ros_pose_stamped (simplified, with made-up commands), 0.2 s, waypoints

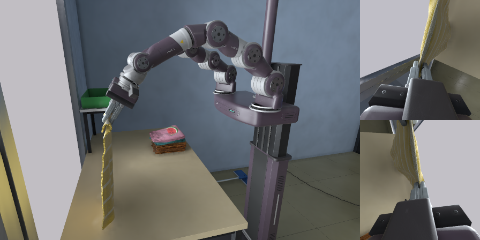R 696 65 415, 54 18 -82, 84 -1 55, 4. L 703 215 416, 55 2 -84, -84 0 -55, 11. Base. Camera 665 966 639, -26 -92 -30, -96 28 0
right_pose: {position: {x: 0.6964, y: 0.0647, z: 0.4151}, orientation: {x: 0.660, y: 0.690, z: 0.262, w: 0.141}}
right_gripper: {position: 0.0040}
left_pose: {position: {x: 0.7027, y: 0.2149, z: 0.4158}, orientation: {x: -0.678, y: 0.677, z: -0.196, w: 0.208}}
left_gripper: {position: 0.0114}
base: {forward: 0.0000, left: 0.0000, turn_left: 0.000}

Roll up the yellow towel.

right_pose: {position: {x: 0.6972, y: 0.0646, z: 0.4150}, orientation: {x: 0.660, y: 0.690, z: 0.262, w: 0.141}}
right_gripper: {position: 0.0048}
left_pose: {position: {x: 0.7033, y: 0.2148, z: 0.4154}, orientation: {x: -0.678, y: 0.678, z: -0.196, w: 0.207}}
left_gripper: {position: 0.0082}
base: {forward: 0.0000, left: -0.0001, turn_left: 0.000}
